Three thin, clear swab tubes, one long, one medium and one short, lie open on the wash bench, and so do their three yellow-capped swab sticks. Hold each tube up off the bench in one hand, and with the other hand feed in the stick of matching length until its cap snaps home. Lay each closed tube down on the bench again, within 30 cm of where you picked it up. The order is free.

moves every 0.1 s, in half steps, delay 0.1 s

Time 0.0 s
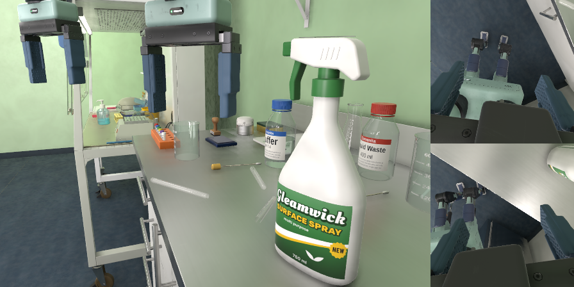C514 R493513347500600500590500457094e444456290 L428506390500600500590500457094e359460365

hold
R501492501 L501492501
R502476504e503480500 L500476503e499478507
R503458506501500499500e504460498 L502458504501500499500e496454513
R503444506e504442498 L503444506e492432517
R503446506e501436499 L503446506e491424519
R499460501e501448499 L501460501e491434519
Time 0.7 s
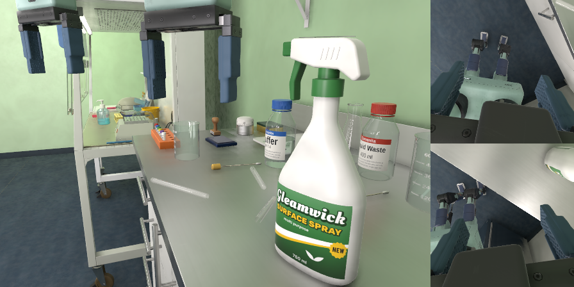C514 R493506348501600501590500457094e445449290 L429499391501600501590500457094e358452367

R497478494499500501500 L497478494499500501500
hold
R497500492 L495500493
hold
hold
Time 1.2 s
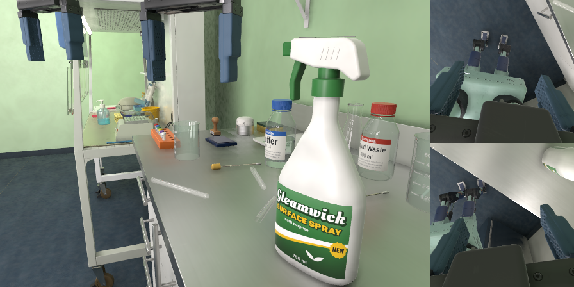C514 R493503347500600500590500457094e445445290 L428496390500600500590500457094e357447369

hold
hold
R510504512500502500500 L511510502500494500500
R522508523500508500500 L523524502499486501495
R549522550501518499500 L547548508497468500500
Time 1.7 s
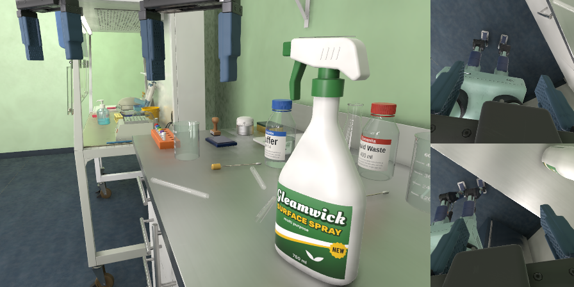C514 R493503348500600500590500457094e446445291 L429496390500600500591500458094e358447369

R573534575504528498488 L571572514496450502479
R592552595506536497500 L591596516494432500500
R601566606506542497486 L606610518494422500479
R605578607504546496500 L611618518494416500500
R604586606504548496486 L614618518494414500495
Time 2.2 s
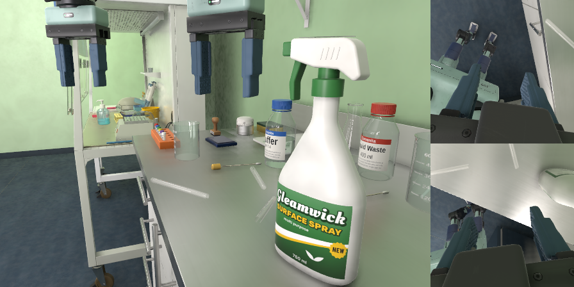C514 R508511363501600502579500439068e460450308 L444512393500600497600500495047e375454372

R602594604505548494500 L611614518496416499500
R599602602505548494488 L601606517496424499500
R596608599505548494500 L580584513497440497500
R592612595504548493500 L556560510497460497500
R585612588504546493500 L533534506500478497500
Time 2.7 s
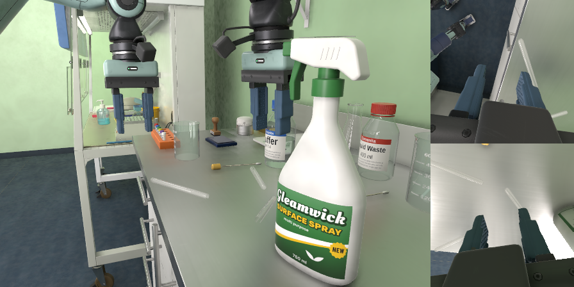C514 R528530383505600504556500417042e474465330 L464533396502600494589501545042e393466374

R577606579504542493500 L516516504500490497500
R561586561503532494500
R543562542501522496500
R525536523
hold
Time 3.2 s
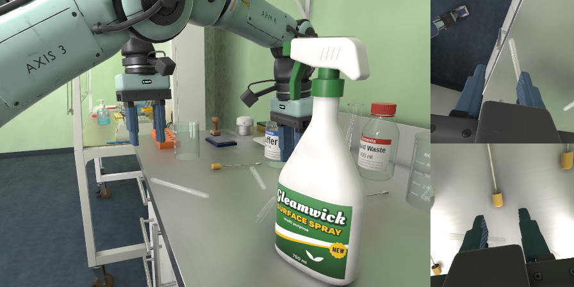C514 R541548396509600503534499406042e482482344 L467536396504600494586500551042e395467374

hold
hold
hold
L514506494500494500500
L532512486500486500500
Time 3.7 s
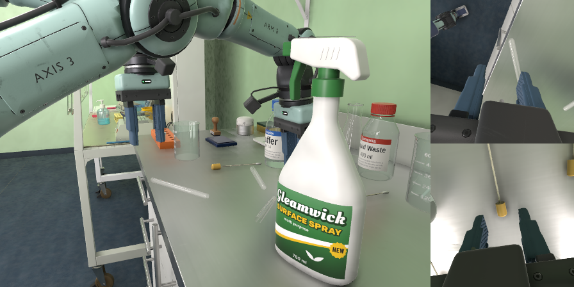C514 R542549397510599503533499406042e482483344 L467536396504600494586500551042e395467374

L567518469499472499500
L594524456499458499500
L612540448497448497500
L610558448497446497500
L580564462497454497500
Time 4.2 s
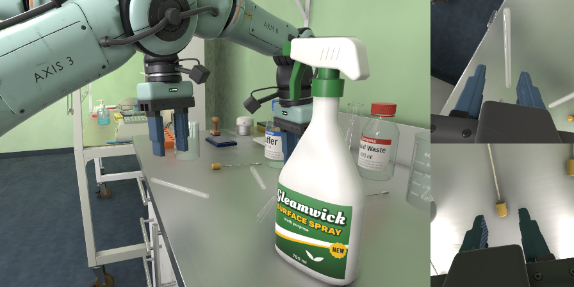C514 R542549397510599503533500406042e482483344 L483541388506600493569500572042e409480369

L547558478497468497500
R499500501 L522538491500480497500
hold
hold
L500502500500500500500
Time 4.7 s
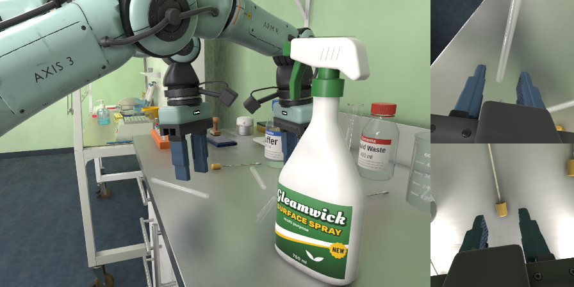C514 R542549397510599503533500406042e482483344 L490549385508599494558500582042e413486367

hold
hold
R504514501500500500491 L503516500500500500491
R506530503500502500488 L506530497500498500488
R506544503 L506546497
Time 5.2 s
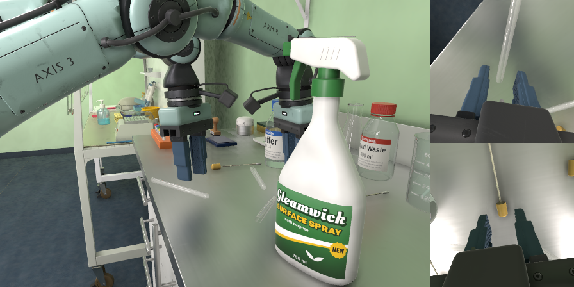C514 R542551397510599503533500406030e482484345 L490551385508599494558500582030e413487367

R504548501 L504548498
R503540500 L501540499
R501528499 L500528500
hold
R500506500 L500508500
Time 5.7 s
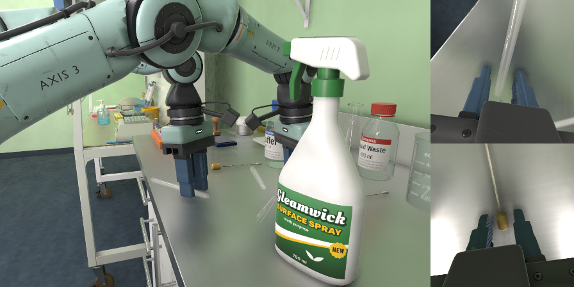C514 R543558397510599503533500405030e483486345 L490558385508599494557500582030e414489367

hold
hold
hold
R500502500500500500470 L500500500500500500470
hold
hold
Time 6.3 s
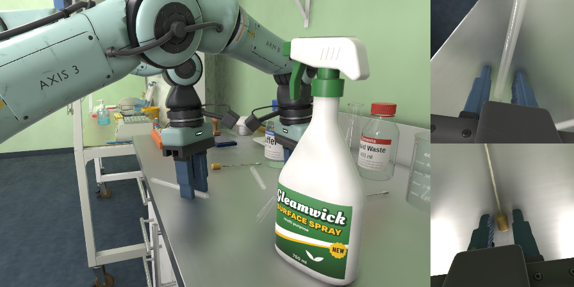C514 R543558398510599503533500405013e483486345 L490558385508599494557500582016e414489367

hold
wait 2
R493490496500498500500 L494486497
R481478491501494501500 L486468498503504497500
R457452485510478504500 L470434503515518487500
R432432476517460508500 L454408515527532476500
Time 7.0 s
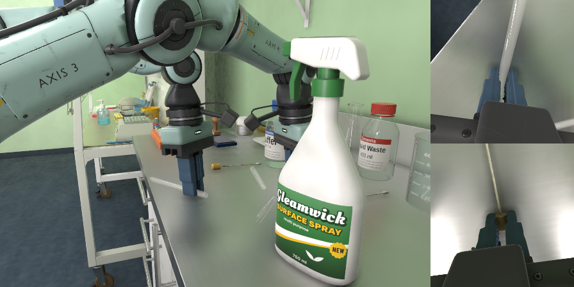C514 R542556397510599504534500406013e482482343 L489556385509599494558499581010e412484367

R405418465526440513500 L437390537538548464500
R385414454529428519500 L426388563543558456500
R372418448531420523500 L426400592544564448500
R365422447530416527500 L434416613541566443500
R365430447525418531500 L453436625534564442500
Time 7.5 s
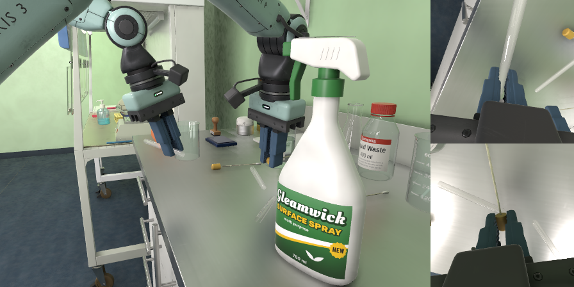C514 R522541389494597522568520430013e475462322 L478536396537592512576463553010e384457370

R369436448523422532500 L472448629529560442500
R366442451517422535500 L493456629523558442500e398538629
R361442454514420538500 L511458630519556441500e418572640
R358444468512422538500 L521460617513548447500
R362450491507428536500 L521468595511536458500
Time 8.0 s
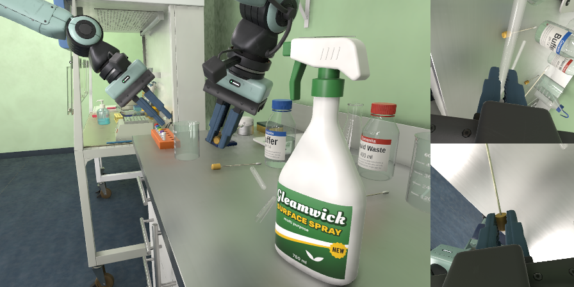C514 R495529379461589523587544477013e469456313 L475526420572569502568428514010e365464394

R390462511504444528500 L516478563506522473500
R426474527502464518500
R463486529 L505496513
hold
R495498512500498503500
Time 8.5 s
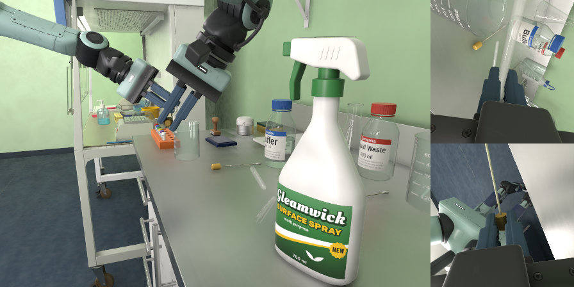C514 R478523382443582511582557504013e470457317 L477523430582557494557418504010e363472402

R499500504
hold
hold
R501502501
R502502504
R502502507
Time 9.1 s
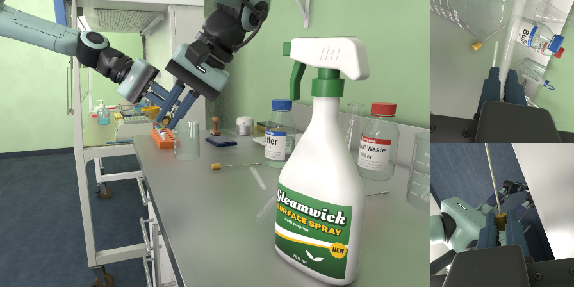C514 R478523383442581510582557505013e470457317 L477523430582557494558418503010e363472402

R499502510
R498500511
R499500513
hold
hold
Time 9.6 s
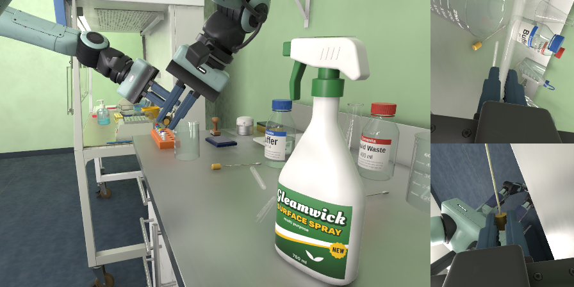C514 R478523385442581510582557505013e471458318 L477523430582557494558418503010e363472402

hold
hold
R499500510
R497500524
R495500550
R495500574
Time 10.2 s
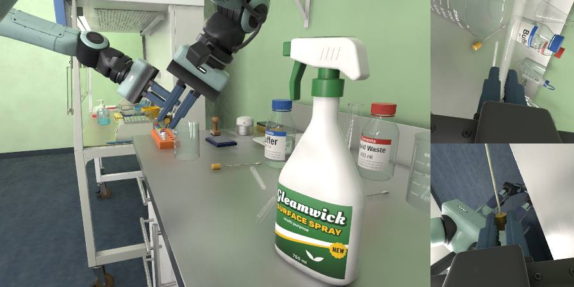C514 R478523387442581510582557505013e472459321 L477523430582557494558418503010e363472402

R494502592
R493502605
R492502612
R491502611
R492502598
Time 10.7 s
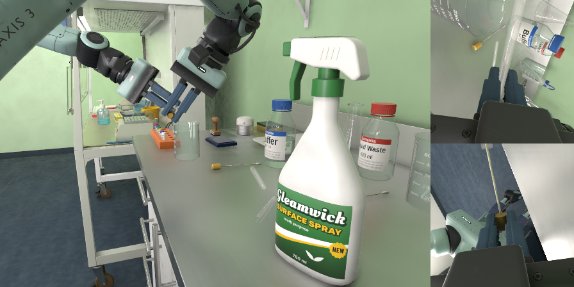C514 R477523406442581510582557505013e476469336 L477523430582557494558418503010e363472402

R494502581
R497500554
R497500536
R496498531
R489498539
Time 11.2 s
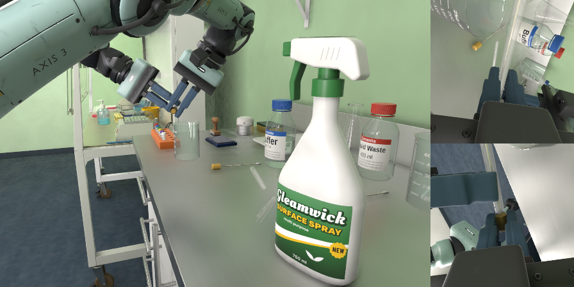C514 R476523419443581510582557505013e476476346 L477523430582557494558418503010e363472402

R485498552
R484496559
R485496552
hold
L510500468496508499500
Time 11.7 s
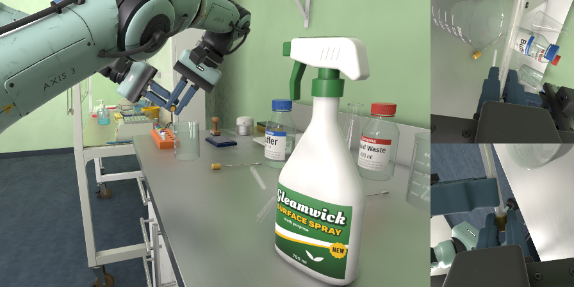C514 R475523426443582508582557504014e473484356 L476522433582557498557418504011e363471402

hold
L509502470
hold
hold
R497500503
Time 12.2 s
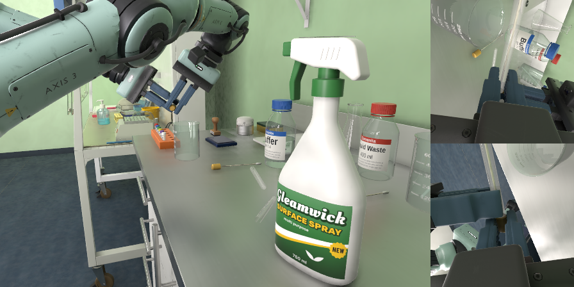C514 R474523426443582508582557504013e473485357 L476522434582557498557418504010e362472402

R504502490
R507502477
R510502471 L509500476
R507502477
hold
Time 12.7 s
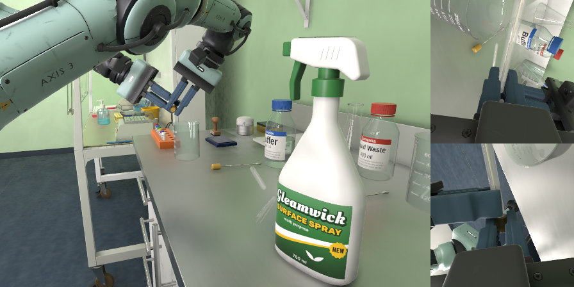C514 R476523422442581510582557504013e475480350 L477523430582557495557418503010e363472402

hold
hold
hold
hold
R500500506
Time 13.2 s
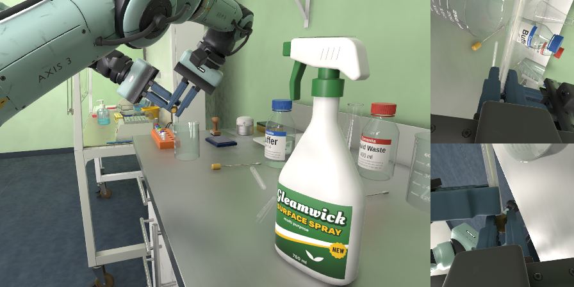C514 R476523422443581510582557504013e475479349 L477522430582557495557418503010e363472402

R499500510
R498500511
R499500510500500500511
hold
hold
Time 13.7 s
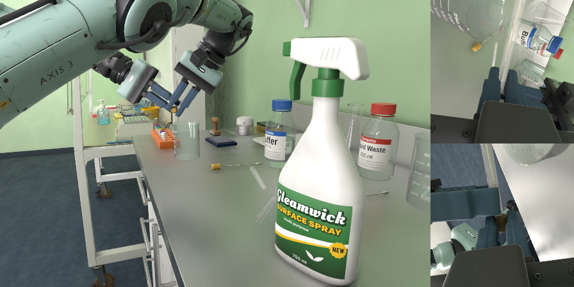C514 R476523423442581510582557505024e475480351 L477523430582557495557418504010e363472403

hold
R501500499
R501500493499500499500
R501500487496498499500
R500502473493496499500
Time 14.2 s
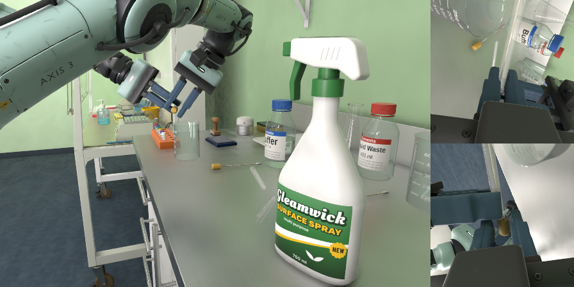C514 R476523423443581510582557505024e475480351 L477523430582557494557418504010e363472403

R500504462489492501500
R499506450487490499500
R499506448484490499500
R499504456487492499500
R500502467490494499500
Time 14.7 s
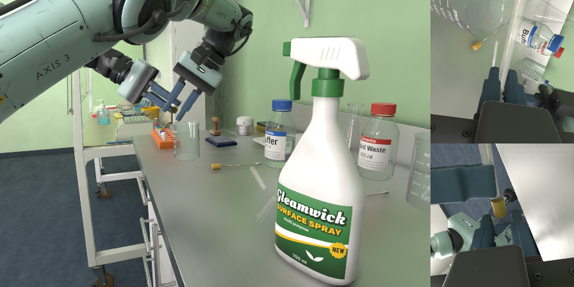C514 R476524415443582501582557504024e475478348 L477523430582557494557418504010e363472402

R501502482
hold
hold
R499500499500500500476
hold
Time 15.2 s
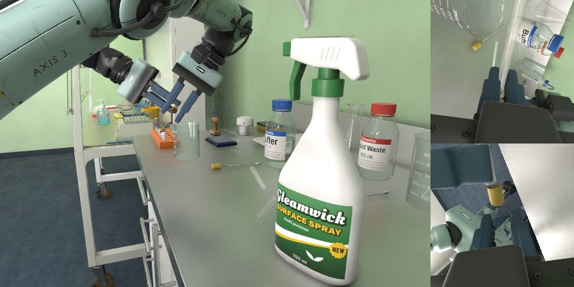C514 R475525412443582497582557504024e475477347 L477523430582557494557418504010e363472402

hold
R500500500
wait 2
R492496533 L501500482
R483494560 L501500466
R482496562 L501498466
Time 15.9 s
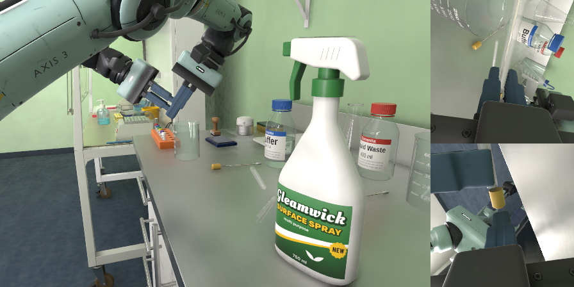C514 R475524415443582496582557504000e474479350 L477523428582557495557418503010e362471402

R486498542500500500500 L502500474
hold
hold
R494500519
hold
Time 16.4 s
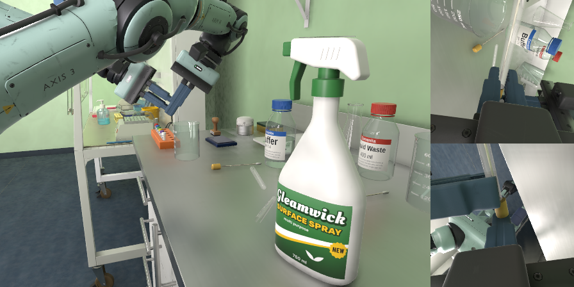C514 R474524418443582494582557503000e473483355 L476522430582557499557418504010e362469401

hold
R495500512
R497500503
R502502489
R506502478
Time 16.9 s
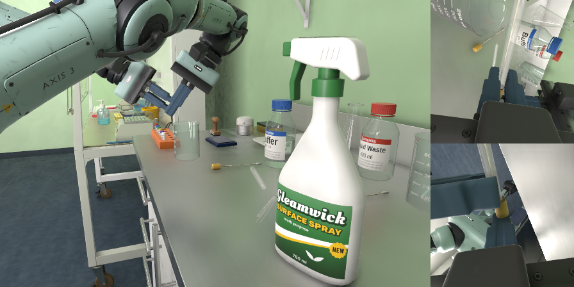C514 R474524417443582494582557503000e473483355 L476522429582557499557418504010e362469401

R509504476
R509504478504502501532
R506502487
R504502493
R501500496500500500500
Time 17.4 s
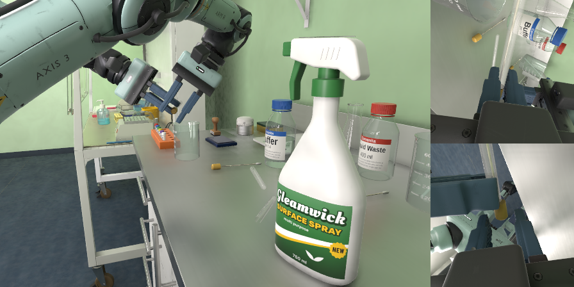C514 R475525413443582497582557504032e475478348 L477523425582557494557418503010e362470401

R501500499
R502498507
R502496518
R503494527
R503494527
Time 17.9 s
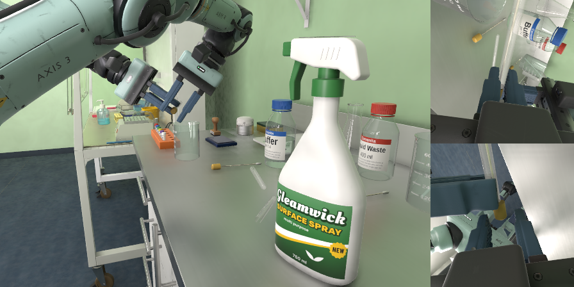C514 R476524415443582496582557504032e474480351 L477523425582557494557418504010e362470401

R502496521
hold
hold
hold
hold
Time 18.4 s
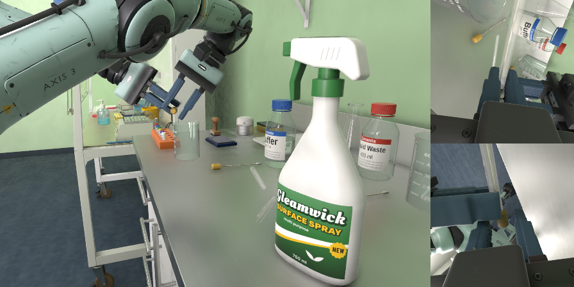C514 R476523417443582496582557504032e474483354 L477523425582557494557418504010e362470401

R500500500500500500468
hold
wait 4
R500500494
R500500492
hold
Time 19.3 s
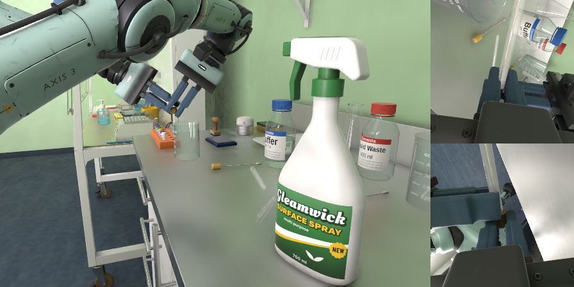C514 R476523417443582496582557504013e474482354 L477523425582557494557418504010e362470401

hold
hold
hold
L500500500500500500512
hold
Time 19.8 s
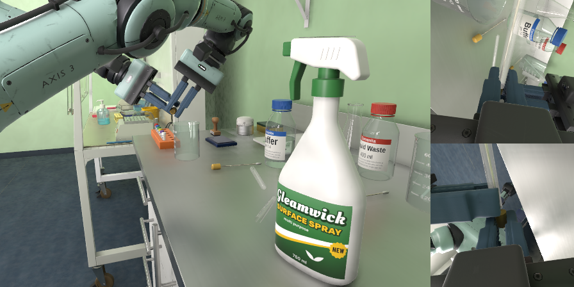C514 R476523416443582496582557504013e474482353 L477523425582557494557418504010e362470401

hold
hold
hold
L501500501501500496500
L502500504501500490500
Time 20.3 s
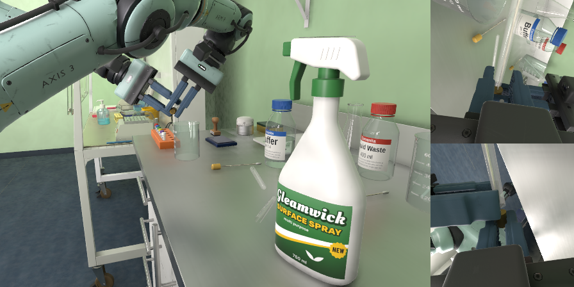C514 R476523416443582496582557504013e474482353 L477523425582557494557418504022e362470401

L502502507501500482500
L503502508502500474500
L503502511503500464500
L502502513502500459500
L502500515502500456500
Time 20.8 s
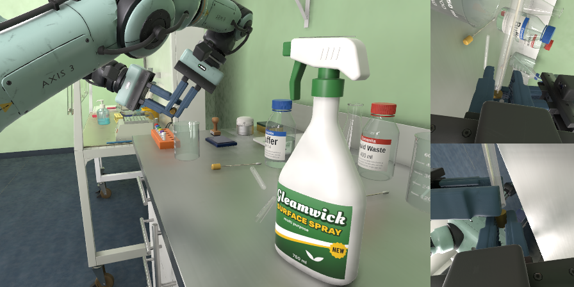C514 R476523416443582496582557504013e474482353 L478523426591541495542409502022e355479409

L501496517504500455500
L501494517502500456500
L501494517502500459500
L501496514503498467500
L499496510503498476500
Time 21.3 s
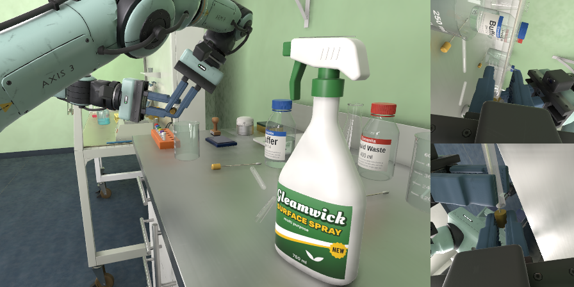C514 R476523416443582496582557504013e474482353 L479523430599515495515401501022e347505421

L500498506
hold
L500500500500500497500
hold
hold
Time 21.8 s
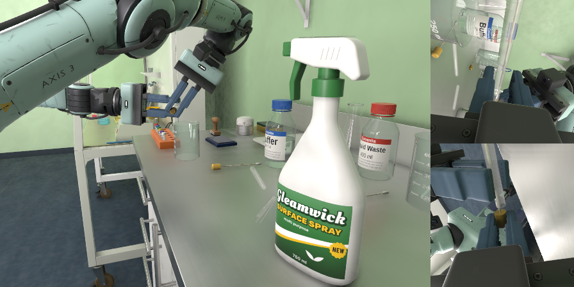C514 R476523416443582496582557504013e474482353 L479522430600509496509400500022e346512422

L500500500500500500478
hold
hold
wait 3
R499500507
R499500513
